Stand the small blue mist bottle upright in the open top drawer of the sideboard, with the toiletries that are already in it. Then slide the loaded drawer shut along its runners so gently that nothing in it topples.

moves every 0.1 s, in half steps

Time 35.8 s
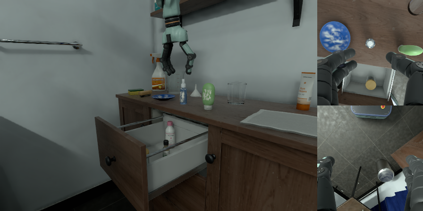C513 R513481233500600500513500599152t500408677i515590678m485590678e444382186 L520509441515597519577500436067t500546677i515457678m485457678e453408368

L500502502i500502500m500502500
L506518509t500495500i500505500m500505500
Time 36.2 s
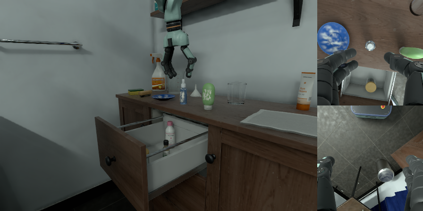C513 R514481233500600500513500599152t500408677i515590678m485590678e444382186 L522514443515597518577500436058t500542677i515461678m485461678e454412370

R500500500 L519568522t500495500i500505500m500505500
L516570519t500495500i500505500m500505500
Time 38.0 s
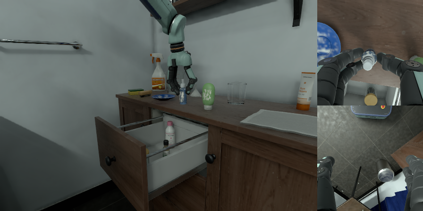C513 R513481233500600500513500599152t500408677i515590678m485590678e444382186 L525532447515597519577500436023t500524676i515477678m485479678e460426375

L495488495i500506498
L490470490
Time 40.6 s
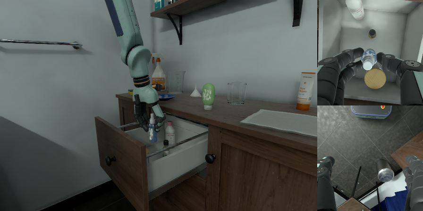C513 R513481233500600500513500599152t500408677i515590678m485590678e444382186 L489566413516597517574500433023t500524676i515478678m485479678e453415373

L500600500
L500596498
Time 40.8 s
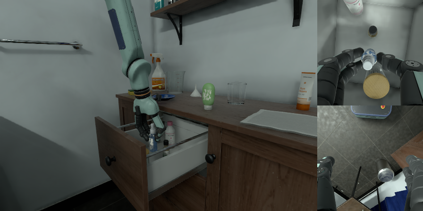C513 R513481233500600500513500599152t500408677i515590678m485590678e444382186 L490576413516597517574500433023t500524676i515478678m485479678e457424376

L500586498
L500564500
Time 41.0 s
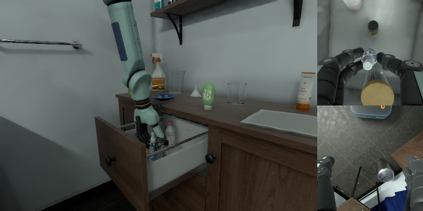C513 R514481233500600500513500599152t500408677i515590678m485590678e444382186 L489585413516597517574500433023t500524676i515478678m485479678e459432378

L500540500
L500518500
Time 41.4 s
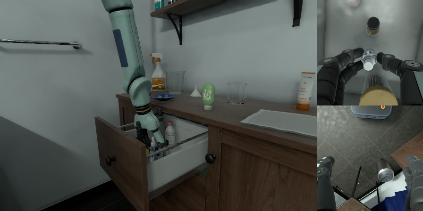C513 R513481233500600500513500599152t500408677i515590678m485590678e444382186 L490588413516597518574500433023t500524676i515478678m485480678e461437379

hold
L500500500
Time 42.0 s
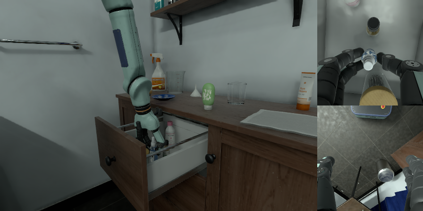C513 R513481233500600500513500599152t500408677i515590678m485590678e444382186 L490588413516597518574500433023t500524676i515478678m485480678e461437379

Lt500499500i500501500m500501500
Lt500501500i500499500m500499500
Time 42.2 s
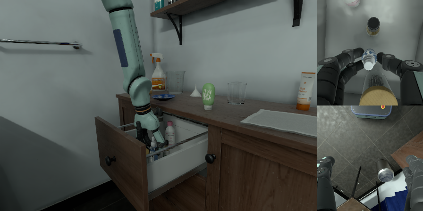C513 R513481233500600500513500599152t500408677i515590678m485590678e444382186 L490588413516597518574500433024t500525677i515477678m485479678e461436379

hold
Lt500501500i500499500m500499500
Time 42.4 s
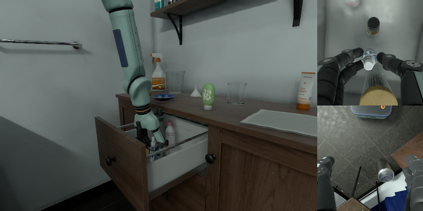C513 R513481233500600500513500599152t500408677i515590678m485590678e444382186 L490588413516597518574500433026t500526677i515476678m485478678e461437379

Li500499500m500499500
Lt500504500i500496500m500495500
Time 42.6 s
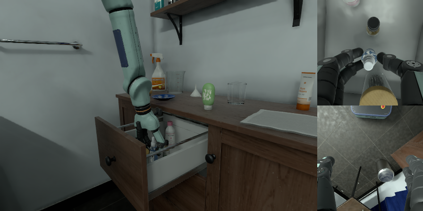C513 R513481233500600500513500599152t500408677i515590678m485590678e444382186 L490589413516597518574500433027t500526677i515476679m485478678e461437379

Lt500509500i500491500m500490500
hold
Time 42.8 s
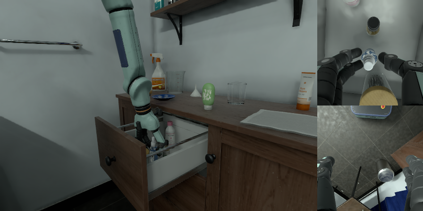C513 R513481233500600500513500599152t500408677i515590678m485590678e444382186 L490589413516597518574500433038t500532677i515471679m485472678e461437379

Lt500504500
Lm500497500
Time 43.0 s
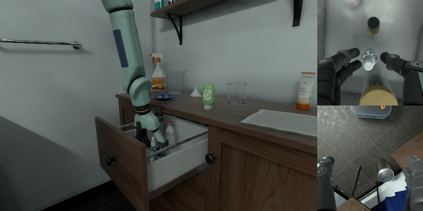C513 R513481233500600500513500599152t500408677i515590678m485590678e444382186 L490589413516597518574500433044t500534677i515467679m485468678e461437379

hold
L500490500
L500468500
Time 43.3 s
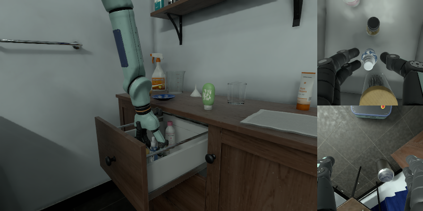C513 R514481233500600500513500599152t500408677i515590678m485590678e444382186 L490588413516597518574500433044t500534677i515467679m485468678e460436379

L498440498
L500412498
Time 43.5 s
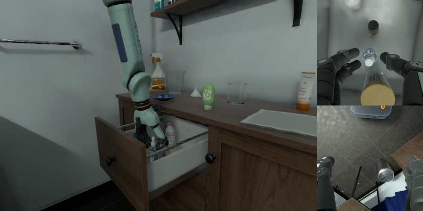C513 R514481233500600500513500599152t500408677i515590678m485590678e444382186 L490582413516597518574500433044t500534677i515467679m485468678e459431378

L500394500500502500500
L500384502498504502500
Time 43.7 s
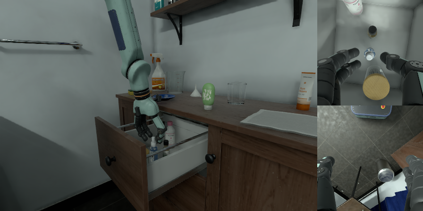C513 R514481233500600500513500599152t500408677i515590678m485590678e444382186 L490572413517597518574500432044t500534677i515467679m485468678e456422375

L498384498497504503500
L492386493495504505500
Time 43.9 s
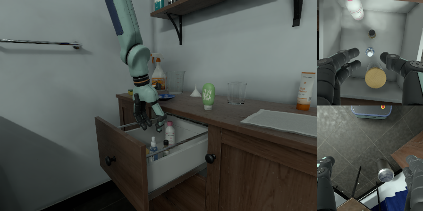C513 R513481233500600500513500599152t500408677i515590678m485590678e444382186 L489559413516597517573500431044t500534677i515467679m485468678e452412371

L476396483495506505500
L451416466495508505500
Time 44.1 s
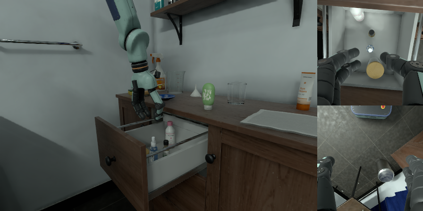C513 R514481233500600500513500599152t500408677i515590678m485590678e444382186 L487548411515598515571500430044t500534677i515467679m485468678e447403367

L429442448495508505500
L416468436495506505500
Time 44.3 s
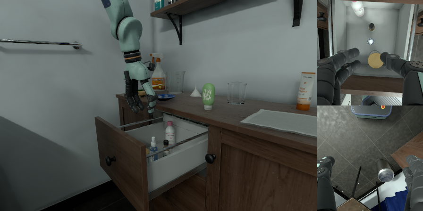C513 R513481233500600500513500599152t500408677i515590678m485590678e444382186 L480542406514598514569500428044t500534677i515467679m485468678e441396364

L411486431497506505500
L407496430497506505500
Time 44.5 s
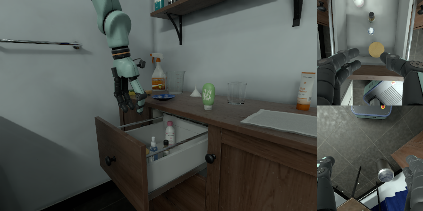C513 R513481233500600500513500599152t500408677i515590678m485590678e444382186 L471540399513598512568501426044t500534677i515467679m485468678e436392361

L407500430495506503500
L409502432495506503500
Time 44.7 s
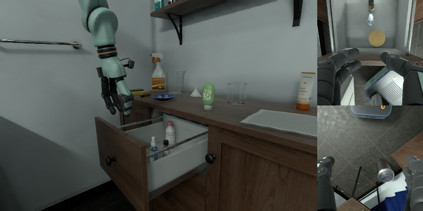C513 R514481233500600500513500599152t500408677i515590678m485590678e444382186 L461540391512599511566500425044t500534677i515467679m485468678e432389359

L416516436495506505500
L429546446497506505500
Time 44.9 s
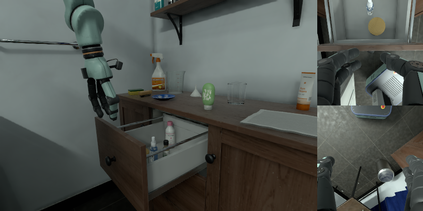C513 R513481233500600500513500599152t500408677i515590678m485590678e444382186 L452541385511599509564500423044t500534677i515467679m485468678e428387359

L451578462497506505500
L481596486497504503500e559578565
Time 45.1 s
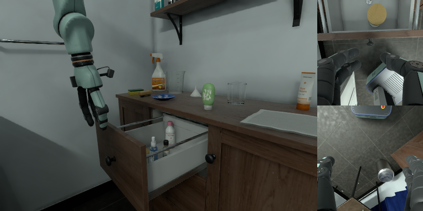C513 R513481233500600500513500599152t500408677i515590678m485590678e444382186 L447548380510599508563500422044t500534677i515467679m485468678e431392364

L502598502497502503500e565588562
L510582506498502502500
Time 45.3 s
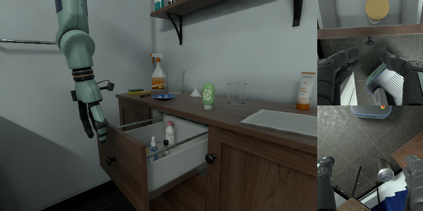C513 R513481233500600500513500599152t500408677i515590678m485590678e444382186 L447559380509599507562500421044t500534677i515467679m485468678e438401370

L508556507
L505526503
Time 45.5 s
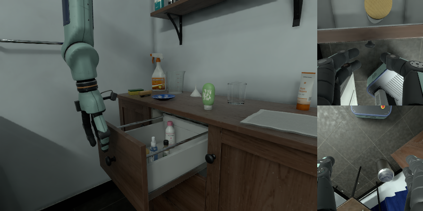C513 R514481233500600500513500599152t500408677i515590678m485590678e443382186 L447566381508599506561500421044t500534677i515467679m485468678e442407374

L502508500500500500500
hold
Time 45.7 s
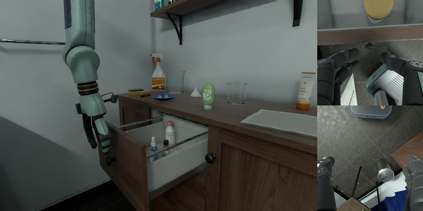C513 R513481233500600500513500599152t500408677i515590678m485590678e444382186 L448567381508599506561500421044t500534677i515467679m485468678e443409374

hold
L508498507
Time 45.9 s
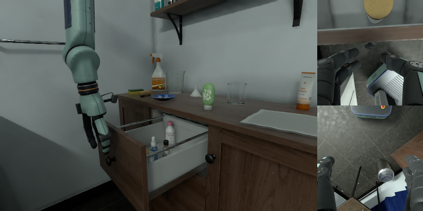C513 R513481233500600500513500599152t500408677i515590678m485590678e444382186 L448567381508599506562500421044t500534677i515467679m485468678e443409374

L515498513
L522500518
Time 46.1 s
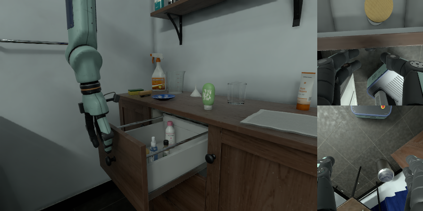C513 R513481233500600500513500599152t500408677i515590678m485590678e444382186 L450566383508599506561500421044t500534677i515467679m485468678e443408374

L524500517502500498500
L527500523503500497500
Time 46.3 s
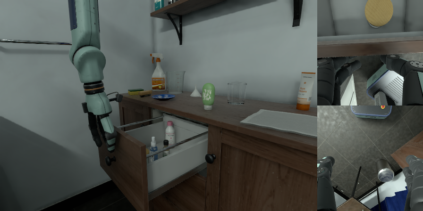C513 R513481233500600500513500599152t500408677i515590678m485590678e444382186 L451567384508599507562500422044t500534677i515467678m485468678e443409374

L537500531505502495500
L557500545506504490500
